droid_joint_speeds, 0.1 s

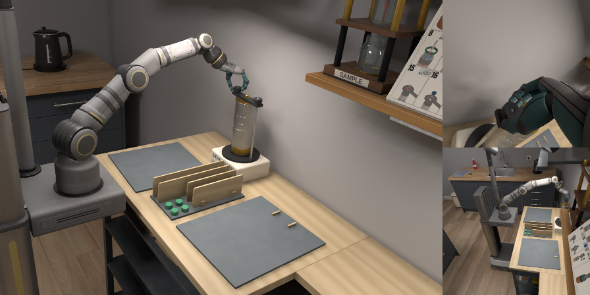R joints -19 49 -17 33 -22 64 66, 697 55 1171, 28 2 -96, 67 -72 18, 28, tips 11 17 105, 21 57 106, 5 58 105. Torso joints 580. Base. Camera -255 -1155 1663, 54 72 -44, 82 -56 8

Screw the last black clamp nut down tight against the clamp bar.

[0.29, -0.69, 0.43, 1.15, 0.12, -1.23, -1.37, 0.61, -0.003, -0.023, 0.001, 0.002, 0.017, 0.002, -0.001, 0.016, 0.002, 0.000, 0.000, 0.000, 0.00]
